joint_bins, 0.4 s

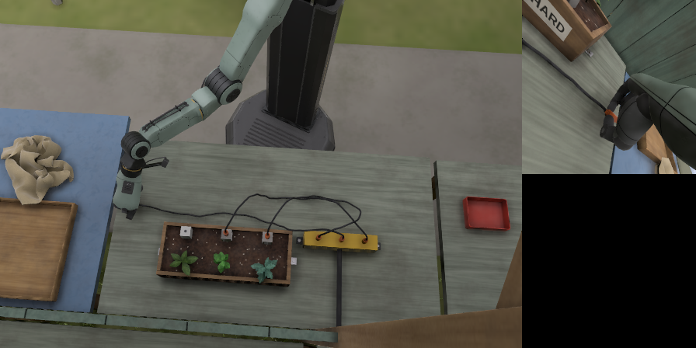R joints 22 31 68 18 -61 -51, 759 -218 22, 13 -24 -96, 94 34 4, 1, tips 22 40 128, 24 69 130, 8 53 78, -14 50 70. Torso joints 663. Base. Camera 925 370 1457, -31 -16 -94, -46 89 0

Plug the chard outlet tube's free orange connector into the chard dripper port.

136 142 129 171 87 173 0 128 128 128 128 127 127 128 128 127 128 128 127 128 128 128 128
